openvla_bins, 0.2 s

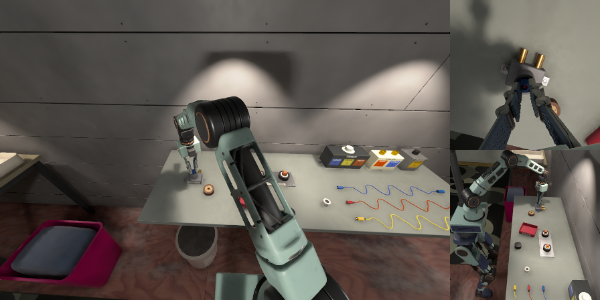R -170 101 796, 0 77 64, 86 -32 39, 15. Base. Camera 686, 0 -76 -65

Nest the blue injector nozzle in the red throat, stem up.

128 131 130 128 128 128 0 128 128 128
